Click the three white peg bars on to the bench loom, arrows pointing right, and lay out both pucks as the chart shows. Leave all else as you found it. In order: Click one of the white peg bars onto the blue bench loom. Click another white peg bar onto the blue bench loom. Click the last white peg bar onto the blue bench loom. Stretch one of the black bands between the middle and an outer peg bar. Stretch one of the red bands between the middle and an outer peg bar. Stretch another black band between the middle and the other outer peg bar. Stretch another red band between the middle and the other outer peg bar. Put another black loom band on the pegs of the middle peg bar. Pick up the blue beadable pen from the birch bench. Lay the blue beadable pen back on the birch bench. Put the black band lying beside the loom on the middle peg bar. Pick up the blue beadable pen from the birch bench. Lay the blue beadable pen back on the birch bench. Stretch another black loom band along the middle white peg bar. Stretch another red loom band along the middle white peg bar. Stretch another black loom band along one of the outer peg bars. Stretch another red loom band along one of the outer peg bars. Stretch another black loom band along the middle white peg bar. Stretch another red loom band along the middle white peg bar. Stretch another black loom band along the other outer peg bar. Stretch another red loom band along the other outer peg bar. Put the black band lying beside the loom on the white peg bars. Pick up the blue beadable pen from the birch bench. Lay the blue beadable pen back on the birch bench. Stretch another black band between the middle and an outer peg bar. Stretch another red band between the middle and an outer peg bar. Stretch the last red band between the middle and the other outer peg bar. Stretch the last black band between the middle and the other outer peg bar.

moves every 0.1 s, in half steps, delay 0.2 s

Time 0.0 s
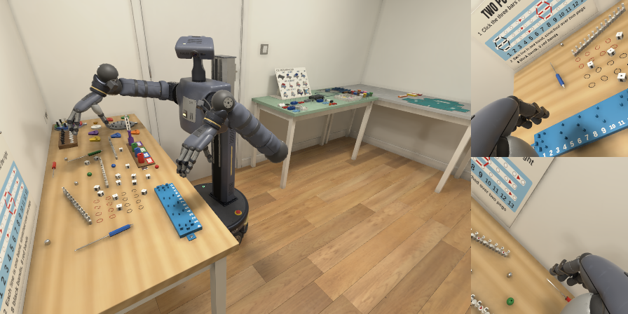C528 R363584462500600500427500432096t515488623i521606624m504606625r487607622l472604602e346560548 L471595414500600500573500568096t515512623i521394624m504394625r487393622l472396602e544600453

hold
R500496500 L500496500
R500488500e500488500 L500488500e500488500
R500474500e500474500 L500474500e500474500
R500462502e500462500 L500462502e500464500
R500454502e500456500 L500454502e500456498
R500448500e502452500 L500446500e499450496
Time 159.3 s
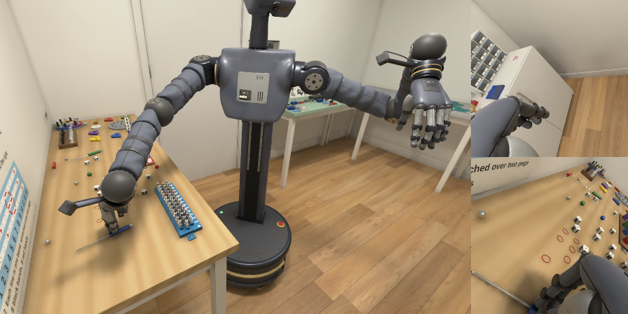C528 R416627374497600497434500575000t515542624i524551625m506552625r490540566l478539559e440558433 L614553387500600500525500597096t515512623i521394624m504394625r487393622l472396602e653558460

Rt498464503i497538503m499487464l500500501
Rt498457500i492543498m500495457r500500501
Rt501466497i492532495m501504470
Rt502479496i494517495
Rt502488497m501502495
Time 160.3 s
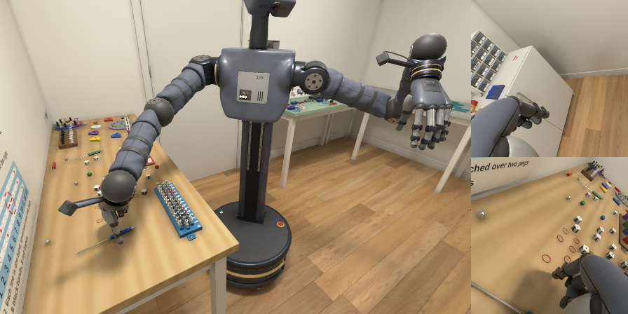C528 R416627374497600497434500575065t516492624i515601625m506543574r490540566l479539559e440558433 L614553387500600500525500597096t515512623i521394624m504394625r487393622l472396602e653558460

R500504502502500500500t500512485i500490487
Rt501511486i501488483
R500502500t501512491i501490487
R500502500t501514496i501490494
R500504500502500500500t501512498i501490498
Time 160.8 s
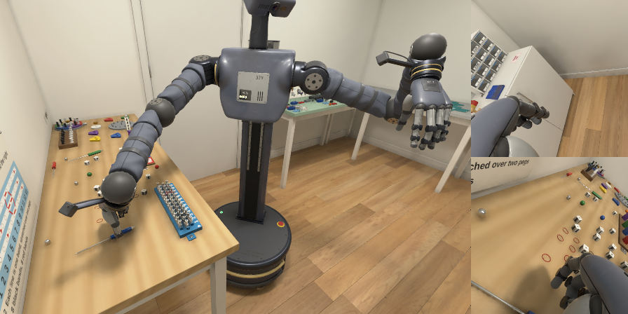C528 R416627374497600498434500575030t517516609i516578611m506543574r490540566l479539559e442558433 L614553387500600500525500597096t515512623i521394624m504394625r487393622l472396602e653558460

R500504502t500504499i500497499
Rt500499499i501498499m500500499r500500499l500500499
R500502502t500497500i501495500m500500501r500500501l500500501
R498504500502500500500t501500500i500496501
R498504500t500503500i500496501m500500501r500500501l500500501
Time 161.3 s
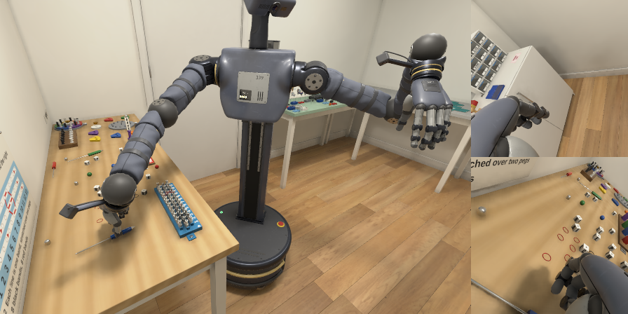C528 R416628375498600499434499575016t517526606i517570607m506543574r490540565l479539559e444558432 L614553387500600500525500597096t515512623i521394624m504394625r487393622l472396602e653558460

R502502500t500501500i500499500
R500502502502500502500t500505499i501495498m500500498r500500498l500500498e525500493
Rt499500500i500499500m500500499r500500499l500500499e541500490
R502500502t500503499i500495499m500500499r500500499l501500499
Rt500500501i499501501m500500501r500500501l501500501
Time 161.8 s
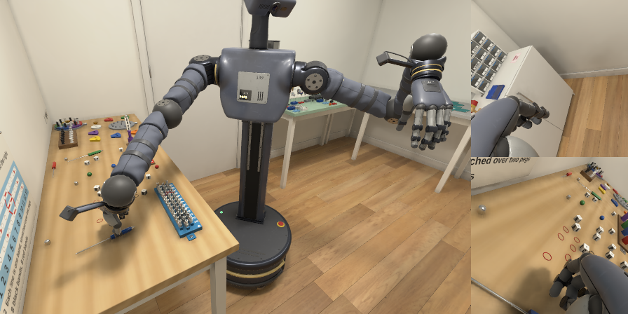C528 R416629375497600501434497575009t517529606i518564607m506543574r490540566l478539559e452558430 L613553387500600500525500597096t515512623i521394624m504394625r487393622l472396602e653558460

R500502502i500501500
R498502502500500500500
Ri500501500e483500505
R501500504e467504506
R501502504502500500500e481500508
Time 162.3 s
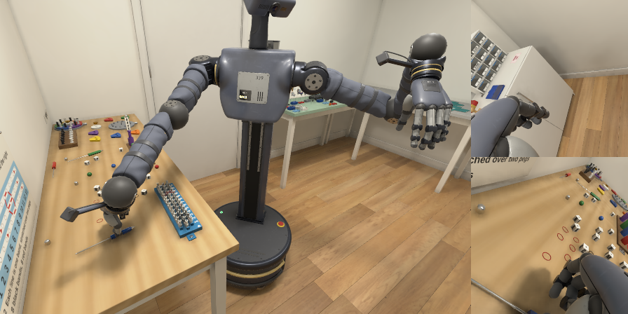C528 R416630375497600501434497575009t517529607i518564608m506543574r490540566l479539560e452558430 L613553387500600500525500597096t515512623i521394624m504394625r487393622l472396602e653558460

Re508502499
R498500500e527500493
Re537498493
hold
R500500502
